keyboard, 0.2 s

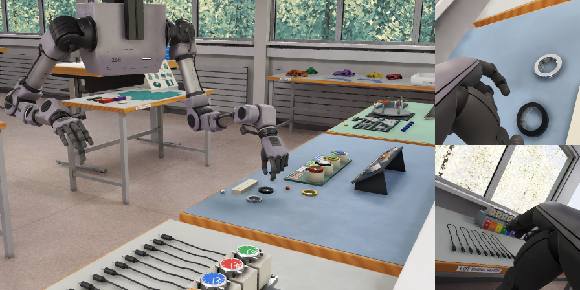R -393 373 1404, 46 78 -42, 33 -59 -74, 96, tips 15 -12 123, 26 105 124, 5 106 125, -16 106 122, -40 102 103. L 183 512 1588, 0 100 0, -33 0 95, 37, tips 15 -11 114, 24 -81 115, 5 -43 74, -11 -40 66, -27 -38 59. Base. Camera 563, 0 24 97, 100 -1 0

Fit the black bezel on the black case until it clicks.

L> a5 f22 s2
